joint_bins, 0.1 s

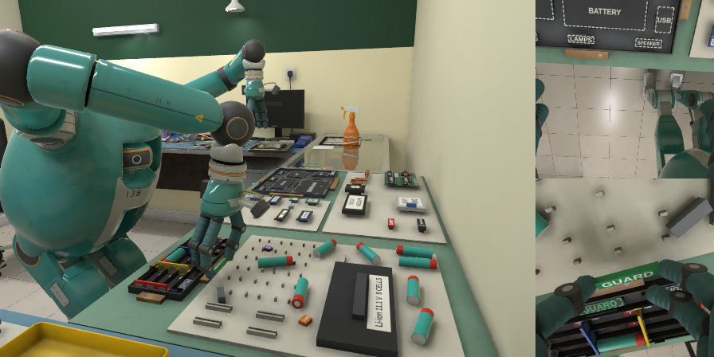R joints 124 80 -105 95 110 -79 139, 509 -317 40, -15 0 -99, -22 -97 4, 46, tips 0 -32 145, 12 35 147, -12 25 145. L joints 105 104 -49 126 -62 102 -35, 367 313 203, 0 0 -100, 0 -100 0, 126, tips 0 75 145, 12 -74 147, -12 -74 147. Torso joints 372. Base. Camera 767 -859 327, -29 93 -24, 96 29 -2

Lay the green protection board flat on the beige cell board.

126 127 128 127 127 129 128 62 128 128 128 128 128 128 128 128 128 128 128 128 128 128 128 128 255 128 128 128 128 128 128 128 128 128 128 128 128 128
